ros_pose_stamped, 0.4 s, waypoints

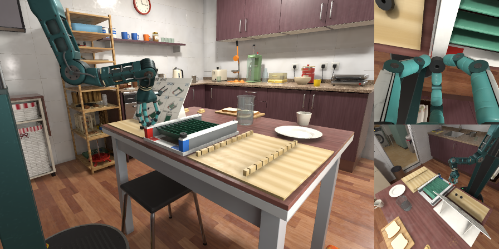R 393 -111 89, 1 0 -100, -27 -96 0, 25, tips 0 -20 153, 19 11 153, -18 10 153. Base. Camera -55 -935 322, 61 75 -26, 77 -64 -2
pose: {position: {x: 0.3928, y: -0.1108, z: 0.0891}, orientation: {x: 0.991, y: -0.135, z: 0.004, w: 0.001}}
gripper: {position: 0.0247}
thumb: {thumb_x: 0.0000, thumb_y: -0.0201, thumb_z: 0.1528}
index: {index_x: 0.0186, index_y: 0.0107, index_z: 0.1528}
middle: {middle_x: -0.0177, middle_y: 0.0102, middle_z: 0.1533}
base: {forward: 0.0000, left: 0.0000, turn_left: 0.000}

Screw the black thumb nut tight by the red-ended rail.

pose: {position: {x: 0.3925, y: -0.1114, z: 0.0890}, orientation: {x: 0.901, y: -0.434, z: -0.001, w: 0.000}}
gripper: {position: 0.0077}
thumb: {thumb_x: 0.0000, thumb_y: -0.0106, thumb_z: 0.1481}
index: {index_x: 0.0061, index_y: 0.0034, index_z: 0.1466}
middle: {middle_x: -0.0039, middle_y: 0.0023, middle_z: 0.1454}
base: {forward: 0.0001, left: 0.0000, turn_left: 0.000}
